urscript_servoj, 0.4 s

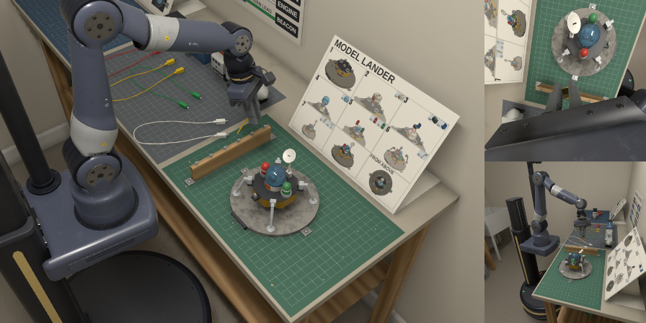R joints 0 17 96 -14 60 60, 469 -48 193, 14 -22 -97, -81 -59 1, 14. Torso joints 475. Base. Camera -35 -890 1096, 33 59 -74, 87 -49 -1
servoj([0.0026, 0.3001, 1.6671, -0.2509, 1.0418, 1.0459])
rq_move(222)
set_torso([0.475])
set_base([0.000, 0.000, 0.0000])

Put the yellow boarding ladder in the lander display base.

servoj([0.2731, 0.1972, 1.7932, -0.0381, 0.8976, 0.1901])
rq_move(254)
set_base([0.000, 0.000, 0.0001])
